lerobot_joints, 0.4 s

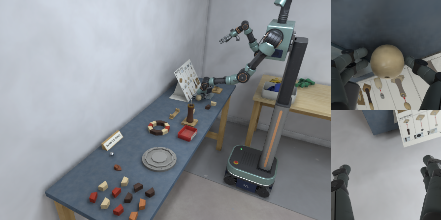R joints 18 26 136 26 -104 -59, 531 -278 455, 71 4 -70, 11 98 17, 126, tips 0 -75 146, 12 74 147, -12 74 147. L joints 21 0 53 23 -55 -145, 587 156 19, 34 -33 -88, 71 71 1, 62, tips 0 40 139, 12 -39 140, -12 -39 140. Torso joints 945. Base. Camera -44 2045 1028, 40 -77 -50, -88 -47 2
{"right_j1.pos": 18.1, "right_j2.pos": 25.5, "right_j3.pos": 135.8, "right_j4.pos": 25.6, "right_j5.pos": -103.6, "right_j6.pos": -59.3, "right_grip.pos": 100, "right_thumb_x.pos": 0.0, "right_thumb_y.pos": -74.9, "right_thumb_z.pos": 145.6, "right_index_x.pos": 11.5, "right_index_y.pos": 73.7, "right_index_z.pos": 146.7, "right_middle_x.pos": -11.5, "right_middle_y.pos": 73.7, "right_middle_z.pos": 146.7, "left_j1.pos": 20.8, "left_j2.pos": -0.5, "left_j3.pos": 52.6, "left_j4.pos": 23.3, "left_j5.pos": -54.6, "left_j6.pos": -145.3, "left_grip.pos": 49, "left_thumb_x.pos": 0.0, "left_thumb_y.pos": 40.3, "left_thumb_z.pos": 138.7, "left_index_x.pos": 11.5, "left_index_y.pos": -39.2, "left_index_z.pos": 140.2, "left_middle_x.pos": -11.5, "left_middle_y.pos": -39.3, "left_middle_z.pos": 140.1, "t1.pos": 945.0, "forward.pos": 0.0, "left.pos": 0.0, "turn_left.pos": 0.0}

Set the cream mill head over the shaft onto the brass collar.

{"right_j1.pos": 18.2, "right_j2.pos": 25.5, "right_j3.pos": 135.8, "right_j4.pos": 25.6, "right_j5.pos": -103.6, "right_j6.pos": -59.3, "right_grip.pos": 100, "right_thumb_x.pos": 0.0, "right_thumb_y.pos": -74.9, "right_thumb_z.pos": 145.6, "right_index_x.pos": 11.5, "right_index_y.pos": 73.6, "right_index_z.pos": 146.8, "right_middle_x.pos": -11.5, "right_middle_y.pos": 73.6, "right_middle_z.pos": 146.7, "left_j1.pos": 20.7, "left_j2.pos": -0.4, "left_j3.pos": 52.7, "left_j4.pos": 23.2, "left_j5.pos": -54.6, "left_j6.pos": -145.3, "left_grip.pos": 41, "left_thumb_x.pos": 0.0, "left_thumb_y.pos": 35.3, "left_thumb_z.pos": 131.7, "left_index_x.pos": 11.5, "left_index_y.pos": -33.2, "left_index_z.pos": 132.4, "left_middle_x.pos": -11.5, "left_middle_y.pos": -33.3, "left_middle_z.pos": 132.3, "t1.pos": 945.0, "forward.pos": 0.1, "left.pos": 0.0, "turn_left.pos": 0.0}
